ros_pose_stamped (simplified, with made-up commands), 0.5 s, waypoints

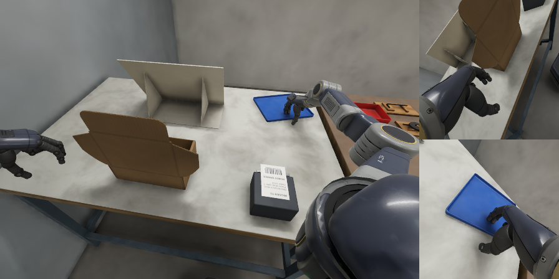R 553 -676 798, 3 -1 -100, 93 -37 3, 60, tips 14 10 125, 23 85 125, 6 85 125, -10 41 64, -22 39 59. L 567 234 934, 0 0 -100, -30 95 0, 61, tips 15 -9 124, 24 -84 125, 6 -84 125, -10 -40 66, -21 -39 59. Base. Head -26 45. Camera 107 -37 1332, 63 -31 -71, -44 -90 0
right_pose: {position: {x: 0.5533, y: -0.6756, z: 0.7982}, orientation: {x: 0.827, y: 0.562, z: 0.008, w: 0.013}}
right_gripper: {position: 0.0603}
right_thumb: {thumb_x: 0.0144, thumb_y: 0.0095, thumb_z: 0.1246}
right_index: {index_x: 0.0234, index_y: 0.0851, index_z: 0.1249}
right_middle: {middle_x: 0.0064, middle_y: 0.0846, middle_z: 0.1251}
right_ring: {ring_x: -0.0102, ring_y: 0.0411, ring_z: 0.0645}
right_little: {little_x: -0.0218, little_y: 0.0392, little_z: 0.0586}
left_pose: {position: {x: 0.5674, y: 0.2341, z: 0.9338}, orientation: {x: 0.151, y: -0.989, z: 0.001, w: 0.002}}
left_gripper: {position: 0.0607}
left_thumb: {thumb_x: 0.0155, thumb_y: -0.0087, thumb_z: 0.1238}
left_index: {index_x: 0.0236, index_y: -0.0844, index_z: 0.1254}
left_middle: {middle_x: 0.0061, middle_y: -0.0845, middle_z: 0.1248}
left_ring: {ring_x: -0.0098, ring_y: -0.0402, ring_z: 0.0659}
left_little: {little_x: -0.0211, little_y: -0.0386, little_z: 0.0594}
base: {forward: 0.0000, left: 0.0000, turn_left: 0.000}
head: {pan: -0.453, tilt: 0.785}

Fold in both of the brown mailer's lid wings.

right_pose: {position: {x: 0.5516, y: -0.6564, z: 0.8598}, orientation: {x: 0.808, y: 0.589, z: 0.013, w: 0.012}}
right_thumb: {thumb_x: 0.0144, thumb_y: 0.0099, thumb_z: 0.1246}
right_index: {index_x: 0.0234, index_y: 0.0849, index_z: 0.1249}
right_middle: {middle_x: 0.0065, middle_y: 0.0847, middle_z: 0.1250}
right_ring: {ring_x: -0.0102, ring_y: 0.0404, ring_z: 0.0663}
right_little: {little_x: -0.0215, little_y: 0.0392, little_z: 0.0588}
left_pose: {position: {x: 0.5675, y: 0.2342, z: 0.9337}, orientation: {x: 0.151, y: -0.989, z: 0.002, w: 0.002}}
left_thumb: {thumb_x: 0.0156, thumb_y: -0.0088, thumb_z: 0.1238}
left_index: {index_x: 0.0238, index_y: -0.0846, index_z: 0.1248}
left_middle: {middle_x: 0.0060, middle_y: -0.0847, middle_z: 0.1248}
left_ring: {ring_x: -0.0098, ring_y: -0.0402, ring_z: 0.0660}
left_little: {little_x: -0.0211, little_y: -0.0388, little_z: 0.0587}
base: {forward: 0.0001, left: -0.0001, turn_left: 0.000}
